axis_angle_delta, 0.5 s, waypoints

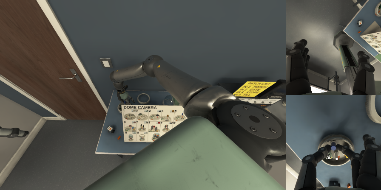R 623 -152 44, 0 -3 -100, -73 -69 2, 10, tips 0 -14 145, 23 80 144, 0 13 146, -23 84 143. L 381 301 467, 0 0 -100, 0 -100 0, 126, tips 0 76 145, 23 -74 147, 0 -74 147, -23 -74 147. Base. Camera 120 -38 757, 53 -32 -78, -52 -86 0

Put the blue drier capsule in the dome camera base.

right position: 0.0 -0.2 -0.6; rotation: 1.00 -0.02 0.00 1.1; gripper: 0.0; thumb: 0.0 0.8 -0.3; index: 0.0 0.0 0.0; middle: 0.0 -1.3 -0.5; ring: 0.0 0.5 -0.4
left position: 0.0 0.0 0.0; rotation: 0.80 0.60 -0.05 0.1
base: 0.0 0.0 0.0
